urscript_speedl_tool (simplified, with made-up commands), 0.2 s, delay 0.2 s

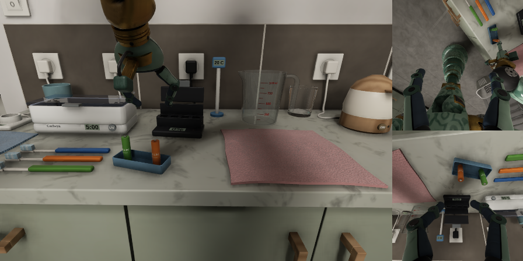R -64 69 303, 4 85 53, -100 2 4, 35, tips 0 -24 96, 0 22 97. L -204 -156 159, 0 100 0, 72 0 70, 83, tips 0 50 96, 0 -49 97. Camera 196, 0 35 94, 100 0 0

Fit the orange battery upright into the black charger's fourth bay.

right: speedl(in_tool([0.015, 0.005, 0.013, 0.00, -0.01, 0.06]), a=5)
right: rq_move(146)
right: set_thumb([0.000, 0.000, 0.000])
right: set_index([0.000, 0.000, 0.000])
left: speedl(in_tool([-0.002, -0.001, -0.001, 0.00, 0.00, 0.00]), a=5)
left: rq_move(0)
left: set_thumb([0.000, 0.000, 0.000])
left: set_index([0.000, 0.000, 0.000])
